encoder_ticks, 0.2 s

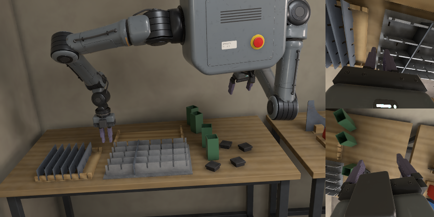R joints -14 -8 4 132 -24 -93 8, 408 -209 252, 43 4 -90, 15 -99 2, 94. L joints 70 76 -111 99 -50 -11 -81, 337 480 114, 0 0 -100, -19 -98 0, 24. Torso joints 649. Base. Camera -1050 414 742, 93 -14 -34, -18 -98 -8
1890,1961,2089,3555,1778,991,2138,94,2840,2917,785,3175,1478,1924,1127,24,649,0,0,2048

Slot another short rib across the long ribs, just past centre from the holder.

1890,1962,2089,3555,1778,990,2138,94,2836,2918,788,3131,1486,1951,1092,24,649,0,0,2048
